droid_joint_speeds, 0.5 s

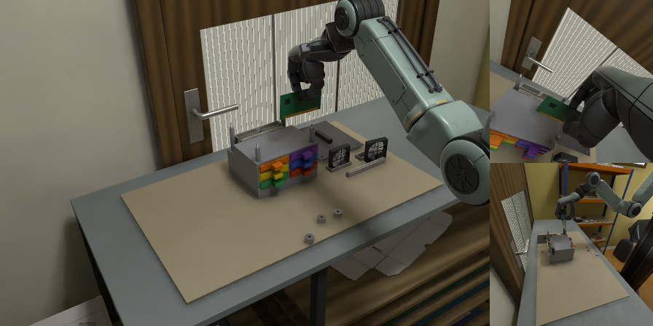R joints -8 21 100 1 -76 3, 716 110 213, 13 6 -99, 99 9 13, 0, tips 22 46 129, 25 62 131, 8 54 76, -13 52 67. Torso joints 827. Base. Camera -179 491 654, 82 -22 -53, -29 -95 -6

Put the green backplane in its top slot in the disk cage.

[-0.18, 0.26, -0.71, -0.11, 0.42, 0.21, 1.00, 0.000, 0.000, 0.000, 0.000, 0.000, 0.000, 0.000, 0.000, 0.000, 0.000, 0.000, 0.000, 0.000, 0.000, 0.000, 0.000]
